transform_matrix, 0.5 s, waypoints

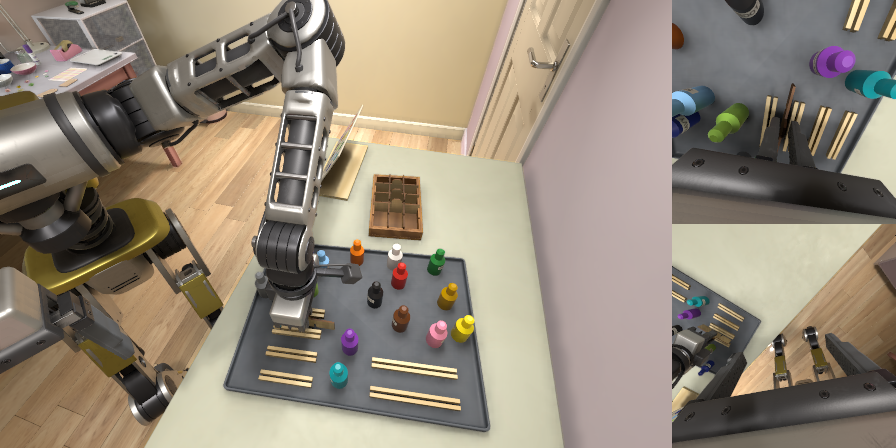R 403 15 267, 0 0 -100, 0 -100 0, 110. L 391 268 43, -1 0 -100, 67 -74 0, 14. Base. Camera 623 184 560, -54 38 -75, 62 79 -4
right matrix: 1.000 -0.001 0.000 0.403 -0.001 -1.000 0.001 0.015 0.000 -0.001 -1.000 0.267; gripper: 0.110
left matrix: 0.745 0.668 -0.005 0.391 0.668 -0.745 0.002 0.268 -0.003 -0.005 -1.000 0.043; gripper: 0.014
base: 0.000 0.000 0.000

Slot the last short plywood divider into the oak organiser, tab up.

right matrix: 1.000 0.000 0.000 0.403 0.000 -1.000 0.001 0.016 0.000 -0.001 -1.000 0.267
left matrix: 0.745 0.667 -0.005 0.391 0.667 -0.745 0.002 0.268 -0.003 -0.005 -1.000 0.044; gripper: 0.000
